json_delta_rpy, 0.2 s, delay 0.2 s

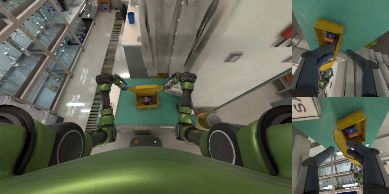R 577 -176 220, 5 54 -84, -96 25 11, 29, tips 0 -23 145, 12 22 146, -12 23 146. L 565 175 215, 4 -54 -84, 96 24 -11, 28, tips 0 23 145, 12 -22 146, -12 -22 146. Base. Head 0 63. Camera 96 1 931, 45 0 -89, 0 -100 0

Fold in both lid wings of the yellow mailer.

{"right": {"position": {"x": 0.6, "y": 11.8, "z": -19.9}, "grip": 0.19, "thumb": {"thumb_x": 0.0, "thumb_y": -2.3, "thumb_z": 1.3}, "index": {"index_x": 0.0, "index_y": 1.3, "index_z": 0.7}, "middle": {"middle_x": 0.0, "middle_y": 0.2, "middle_z": 1.1}}, "left": {"position": {"x": 0.9, "y": -9.1, "z": -13.3}, "rotation": {"roll": 0.0, "pitch": 0.1, "yaw": 0.3}, "grip": 0.20, "thumb": {"thumb_x": 0.0, "thumb_y": 2.6, "thumb_z": 1.3}, "index": {"index_x": 0.0, "index_y": -1.5, "index_z": 1.3}, "middle": {"middle_x": 0.0, "middle_y": -1.5, "middle_z": 1.3}}}
